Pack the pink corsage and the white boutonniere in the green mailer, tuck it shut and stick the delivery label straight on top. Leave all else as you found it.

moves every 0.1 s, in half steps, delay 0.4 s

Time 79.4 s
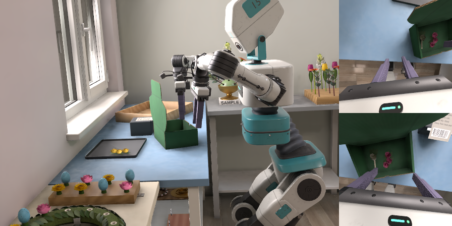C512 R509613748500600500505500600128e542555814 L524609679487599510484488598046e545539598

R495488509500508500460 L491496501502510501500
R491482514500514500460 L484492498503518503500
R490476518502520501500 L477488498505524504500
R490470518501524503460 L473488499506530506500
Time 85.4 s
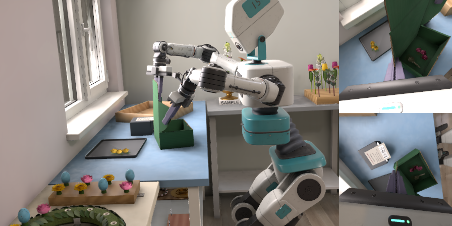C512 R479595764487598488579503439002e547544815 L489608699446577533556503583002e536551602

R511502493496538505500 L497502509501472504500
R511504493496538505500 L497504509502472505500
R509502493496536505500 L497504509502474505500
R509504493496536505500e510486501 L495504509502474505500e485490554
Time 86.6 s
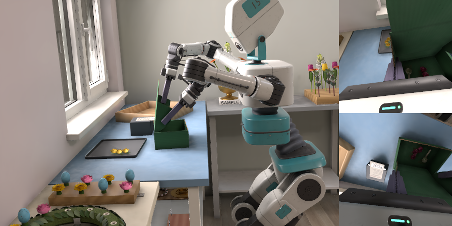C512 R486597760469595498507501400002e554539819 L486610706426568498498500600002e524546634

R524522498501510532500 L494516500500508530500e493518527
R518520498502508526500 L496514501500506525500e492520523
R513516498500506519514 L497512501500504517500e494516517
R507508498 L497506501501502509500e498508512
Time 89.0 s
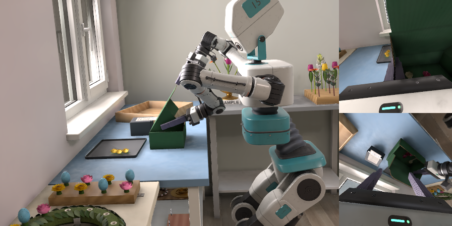C512 R510576756444581483543511411097e577540834 L485615706405532505505498600002e520552647

R487474493505466504500
R482476492504466506500
R477478488502466507500
R470480483501466509500
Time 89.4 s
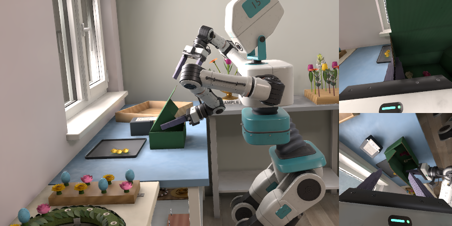C512 R510569754450582471566514426097e578541835 L485615706405532505505498600002e521552647

R462480474502466511500
R452488462502468513500
R446496454499468515500
R444510447499468515500e458498475
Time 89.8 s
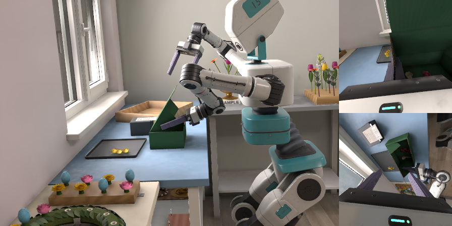C512 R506564752456580460582519447097e575542834 L485615706405532505504498600002e520552647

R447520445500468513500
R454528450500470513500
R463530460500474513500
R478524473501480509500
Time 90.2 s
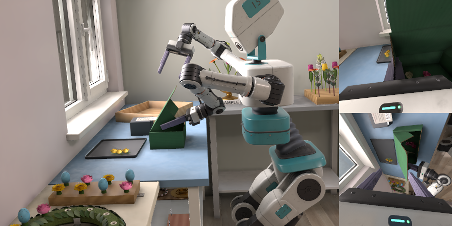C512 R495562743460577450591528469097e567542830 L485615706405532505504498600002e520552647

R489516483500488506500
R496510492
hold
hold
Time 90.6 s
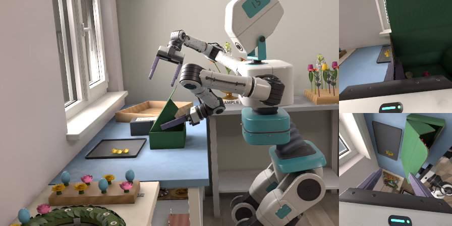C512 R486568733465574442593536490097e557544824 L485615706405532505504498600002e520552647

hold
hold
R508506501
R519512500499498496500
R523520500500498489500
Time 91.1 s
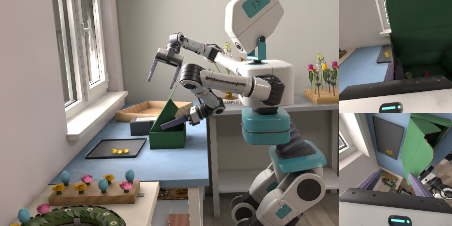C512 R485570731466573441592538493097e556545824 L485615706405532505505498600002e520552647

R524526498498500480500
R524534498498500474500
R524540498498500474500
R520546498498498474500
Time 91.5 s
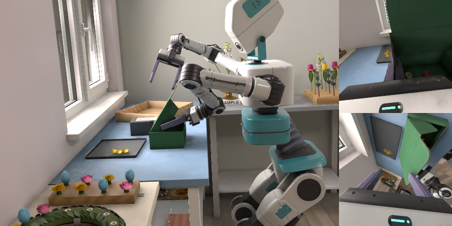C512 R488571732468574440593536494097e557546825 L485615706405532505505498600002e520552647

R515548499498498474500
R510548501500498475500
R506546502500498475500
R502546501500500475500e478510484
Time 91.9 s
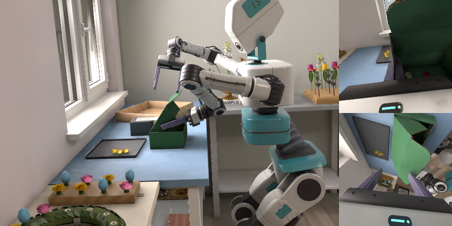C512 R492578731481577439598518492096e555548824 L485615707405531506505498600002e520553647

R499548502501500473500e477510481
R495546502501498473500
R491546501500498475500
R489546502500500475500
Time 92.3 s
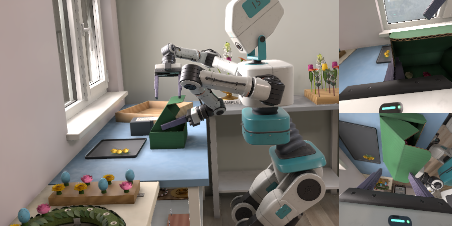C512 R494587731496578437600499493097e551552822 L485615707405531506506498600002e520553647

R487544502500500475500
R484540503500498475500
R484536503500498477500
R487530502500500483500
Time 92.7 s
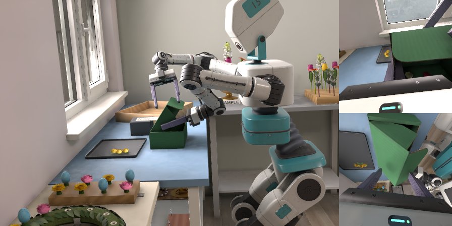C512 R492596731513576437597477493098e545555817 L485615707405531506505498600002e520553647

R489522500501502490500 L499500497499498496511
hold
R496508501502500501500 L500502500501500498500
hold
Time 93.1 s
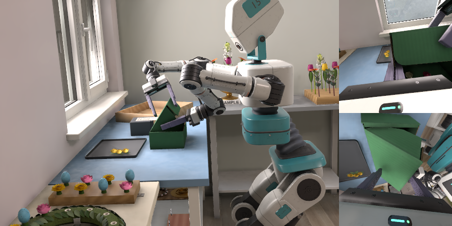C512 R489602731529571436591458494098e538560809 L485615706405531505505498600002e520553647

hold
L511500500499500497500
L522500497499500496500
L537498498500500494500
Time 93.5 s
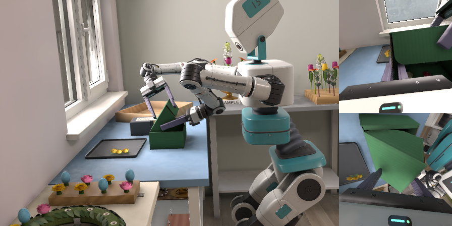C512 R489604731531570436589455494098e535561806 L485615706405532505505498600013e520553646

L546498497499500491500
L546500497498500482500e503492497
L539500497498500474500e505484480
L534498493499500472500
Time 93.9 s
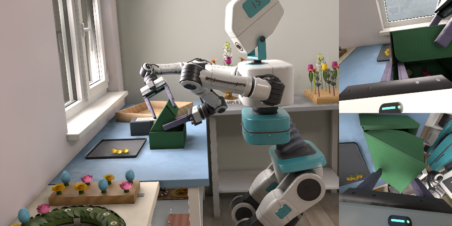C512 R489604731531570436589455494098e535561806 L488615706406534505505498600013e520553646

L531496485497500473500
L521492471498500476500
L511488457499498478500
R500506500502500505500 L503484450498500480500
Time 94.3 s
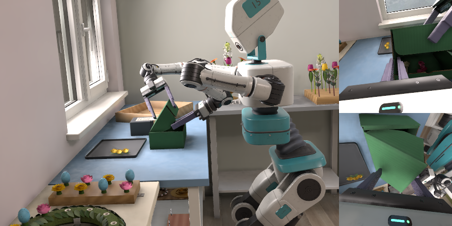C512 R489604731531570436589455494098e535561806 L498615705413548505505498600013e521551645

R504510501502500511500 L498480451499500485500
R508516501502500520500 L497482461500500489500e527484440
R511522500503500529500 L498488476499500491500
R513526500503500533500 L498492489
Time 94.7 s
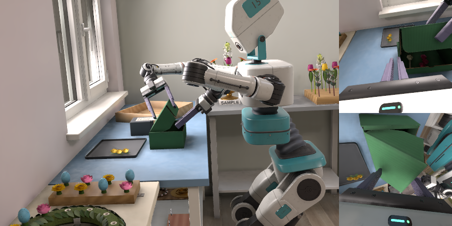C512 R489604731531570436589455494098e535561806 L502613698423563504504499600013e523549632

R515528501503500535500
R514530503503500535500e540496544
R512530502503500535500
R510528501504500531500
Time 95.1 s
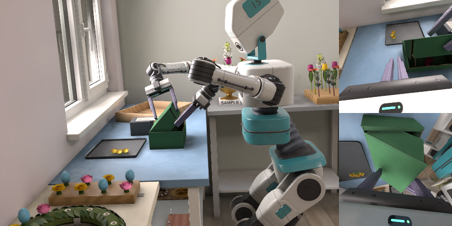C512 R491607731518575437595471493098e540561813 L502609690428570504504499600013e529546618

R508526501505498527500
R504522499503498520500
R504516501502498511506
R506512502502500501500
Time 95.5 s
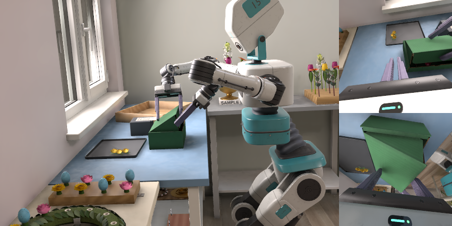C512 R494612731496578438600498492098e550561824 L502609690428570503504499600013e529546618

R508512501500500494513
R511512500500498489500
R513510500500498487507
R513512498502500488500
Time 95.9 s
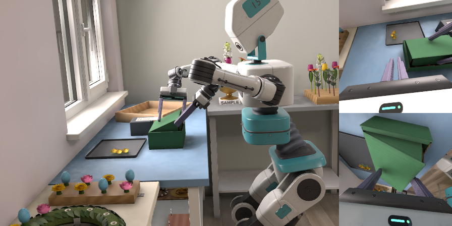C512 R495615731486578439599512493099e554561828 L502609690428569503504499600013e529546618

R513512498502500488504
R513512500500500489500
R508508501499500491500
R502496501501500492500
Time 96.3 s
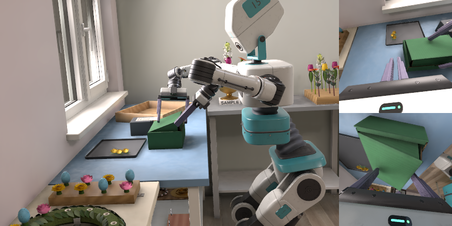C512 R496616731490578438599507493119e554562828 L502609690428569503504499600013e529546618

R498484499
R509472499500500494500
R529468497500500494500
R553474495500500494500
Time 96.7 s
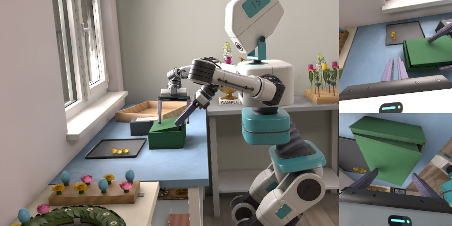C512 R498617731494578438600502493123e554562828 L502609690428569503504500600013e529546618

R570484495500498494500e528488518
R565502497500498494500e526494517
R547520498499500496500
R529532497499500497500
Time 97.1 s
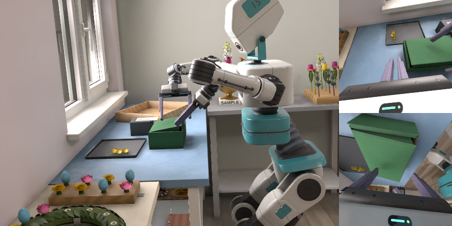C512 R502611730498579438600497492123e554560827 L501609690428570503504500600013e529546618

R513536498499500497500
R506534500
R502526501
R500514500
